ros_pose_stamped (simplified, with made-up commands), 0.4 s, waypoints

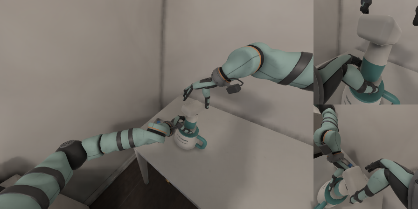R 544 -160 264, 0 0 -100, 60 80 0, 80, tips 13 -7 104, 18 86 105, 4 85 105. L 539 -158 120, 0 -87 -50, -100 0 0, 59, tips 12 -4 105, 17 -76 105, 3 -76 105. Base. Head 0 26. Camera 201 -1 522, 78 0 -62, 0 -100 0
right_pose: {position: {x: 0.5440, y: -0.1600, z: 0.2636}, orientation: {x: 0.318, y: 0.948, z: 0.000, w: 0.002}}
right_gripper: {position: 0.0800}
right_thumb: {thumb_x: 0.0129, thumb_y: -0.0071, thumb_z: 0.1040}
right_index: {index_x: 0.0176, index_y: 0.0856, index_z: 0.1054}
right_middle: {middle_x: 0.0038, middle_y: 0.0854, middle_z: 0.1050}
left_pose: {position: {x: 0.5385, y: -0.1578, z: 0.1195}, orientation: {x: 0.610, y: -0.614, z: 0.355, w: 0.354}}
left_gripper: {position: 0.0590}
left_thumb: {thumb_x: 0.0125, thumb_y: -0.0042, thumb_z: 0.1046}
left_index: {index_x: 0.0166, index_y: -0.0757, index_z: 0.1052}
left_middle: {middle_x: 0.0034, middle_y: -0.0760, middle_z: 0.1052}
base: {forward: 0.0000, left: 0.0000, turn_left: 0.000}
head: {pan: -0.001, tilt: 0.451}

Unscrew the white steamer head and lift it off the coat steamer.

right_pose: {position: {x: 0.5420, y: -0.1563, z: 0.2627}, orientation: {x: 0.385, y: 0.923, z: -0.005, w: 0.002}}
right_gripper: {position: 0.0801}
right_thumb: {thumb_x: 0.0128, thumb_y: -0.0072, thumb_z: 0.1040}
right_index: {index_x: 0.0177, index_y: 0.0851, index_z: 0.1049}
right_middle: {middle_x: 0.0038, middle_y: 0.0857, middle_z: 0.1049}
left_pose: {position: {x: 0.5391, y: -0.1580, z: 0.1196}, orientation: {x: 0.611, y: -0.613, z: 0.354, w: 0.355}}
left_gripper: {position: 0.0440}
left_thumb: {thumb_x: 0.0182, thumb_y: -0.0503, thumb_z: 0.0916}
left_index: {index_x: 0.0162, index_y: -0.0437, index_z: 0.1002}
left_middle: {middle_x: 0.0033, middle_y: -0.0592, middle_z: 0.1022}
base: {forward: 0.0001, left: 0.0002, turn_left: 0.001}
